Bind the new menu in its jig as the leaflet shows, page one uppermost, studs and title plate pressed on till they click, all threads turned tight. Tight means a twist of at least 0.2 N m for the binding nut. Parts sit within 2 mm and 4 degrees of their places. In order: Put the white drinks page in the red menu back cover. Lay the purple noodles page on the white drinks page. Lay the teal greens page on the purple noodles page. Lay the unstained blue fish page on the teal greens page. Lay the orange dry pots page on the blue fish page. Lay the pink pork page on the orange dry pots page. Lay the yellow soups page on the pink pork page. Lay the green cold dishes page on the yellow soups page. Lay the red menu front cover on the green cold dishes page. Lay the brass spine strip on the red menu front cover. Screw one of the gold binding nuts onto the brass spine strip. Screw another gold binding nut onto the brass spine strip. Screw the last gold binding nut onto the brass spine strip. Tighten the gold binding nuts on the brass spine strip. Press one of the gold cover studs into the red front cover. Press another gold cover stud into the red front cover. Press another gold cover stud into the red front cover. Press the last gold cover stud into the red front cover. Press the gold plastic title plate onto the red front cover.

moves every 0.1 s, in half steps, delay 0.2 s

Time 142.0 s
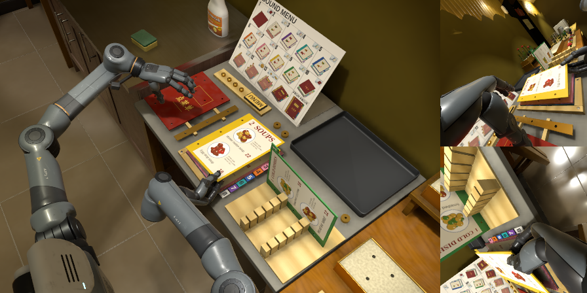C553 R499747405563484576528596497000t517539623i524553623m506552624r487551620e510709306 L464730472546588491414547518096t517513622i529394623m506393625r482393621e374717414

R501502501490502504500
R501502501487502504500
R501502501486502506500
R500502500486502509500
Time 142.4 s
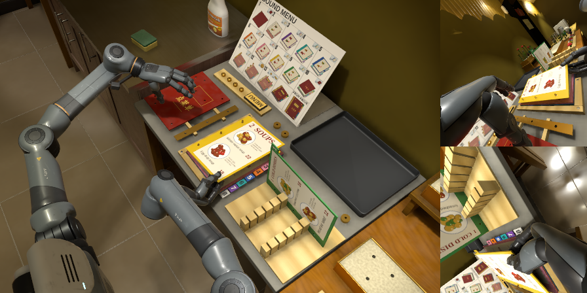C553 R499748405564490576525596492000t517539623i524553623m506552624r487551620e510709307 L464729472547588491414547518096t517513622i529394623m506393625r482393621e374717414

R500502500485504510500
R499502501482506510500
R499502501480506511500
R499500501480506514500
